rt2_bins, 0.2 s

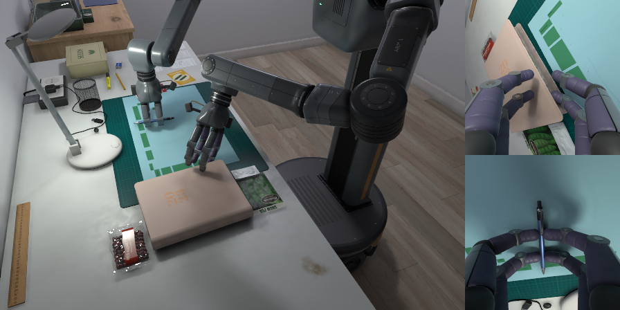R 687 -167 1, 0 0 -100, 15 99 0, 4, tips 22 -13 155, 22 10 155, -22 11 155, -22 -12 156. L 613 153 51, 48 32 -82, -47 -69 -55, 32, tips 22 26 176, 22 -25 176, -22 -25 176, -22 26 176. Camera 797 912 727, -27 -72 -64, -93 36 0

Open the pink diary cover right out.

0 128 128 128 128 128 128 255 128 128 128 128 128 128 128 128 128 128 128 128 128 132 140 128 128 128 202 128 128 128 128 128 128 128 128 128 128 128 128
